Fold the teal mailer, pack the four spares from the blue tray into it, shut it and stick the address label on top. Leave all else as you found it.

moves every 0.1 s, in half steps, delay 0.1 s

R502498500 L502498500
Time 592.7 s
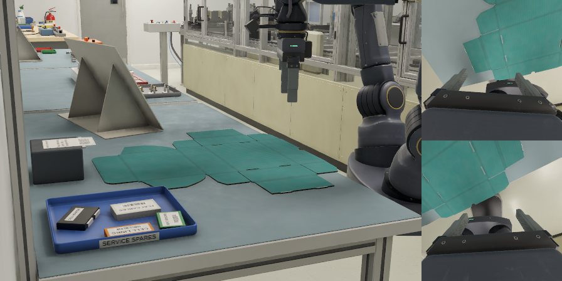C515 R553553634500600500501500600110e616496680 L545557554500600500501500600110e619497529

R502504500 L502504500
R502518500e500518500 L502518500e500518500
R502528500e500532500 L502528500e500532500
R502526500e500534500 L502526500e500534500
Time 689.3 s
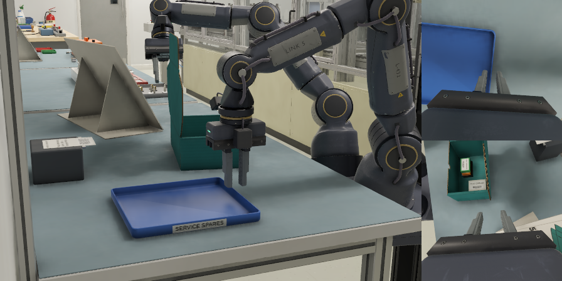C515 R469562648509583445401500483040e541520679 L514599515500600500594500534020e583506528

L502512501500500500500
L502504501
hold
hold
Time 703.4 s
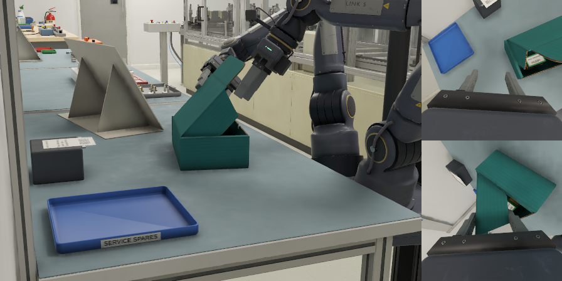C515 R500569622467545417570571511070e586503681 L514548548444583496538530588062e617509514

L463416549472540495500
R503502499500498500500 L472446573473540493500
L481472597473542493500
L486490607472540495500
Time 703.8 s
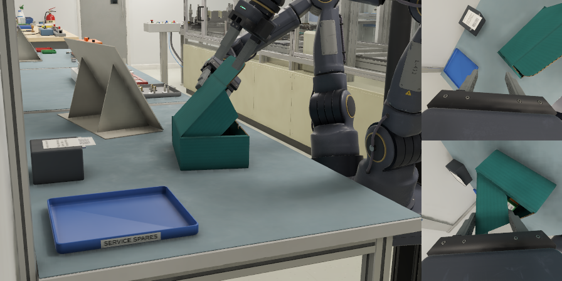C515 R500569622467545417570571511070e586503680 L509538563447585495561542567062e609502532

L489498612472540495500e470480587
L491500611473540493500
L492500609473542493500
L494502590475540494500
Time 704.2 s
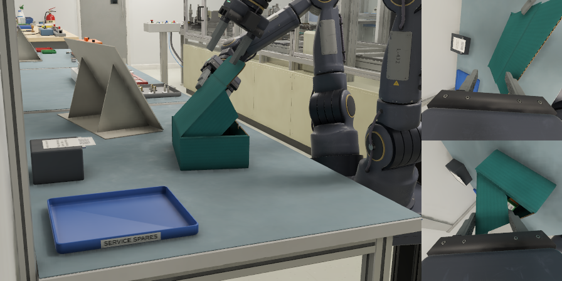C515 R500569622467545417570571511070e585503680 L506538590450586493581550530062e602498551

L497502575477538494500
L500502540486522498500
L501500511
L501498498500502500500
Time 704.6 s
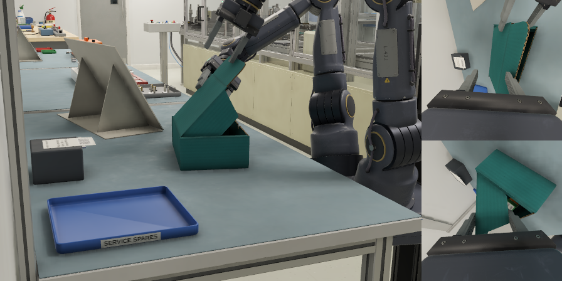C515 R500569622467545417569571511070e585503680 L506538598451587492585550514062e598499558

hold
hold
L520514498500502500497
L536530499
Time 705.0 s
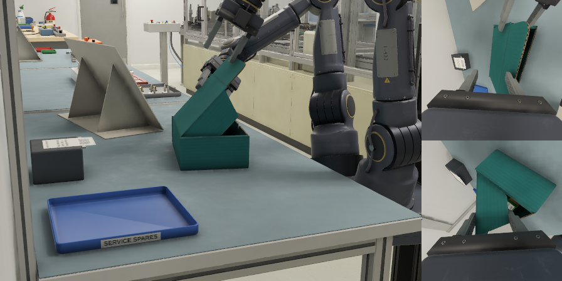C515 R500569622467545417569571511070e585503680 L507539598451587492586550513062e599499557

L535538501
L529540501
R499498502 L521546501
L511550499
